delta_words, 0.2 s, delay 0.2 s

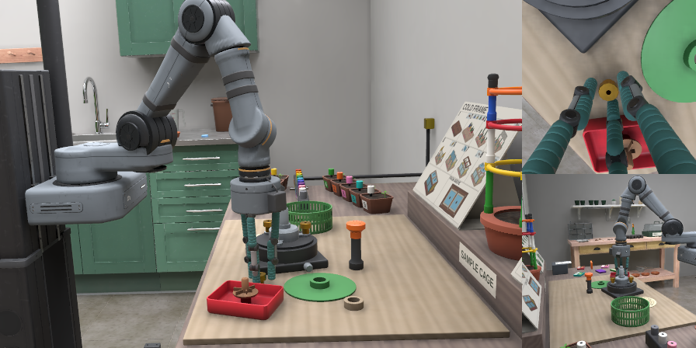R -18 401 1064, 1 100 0, 98 -1 22, 32. Base. Camera 439, -1 18 98, 100 4 0

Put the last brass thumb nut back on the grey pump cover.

R left 1 down 2 tipaway 0 close 13 B500500500
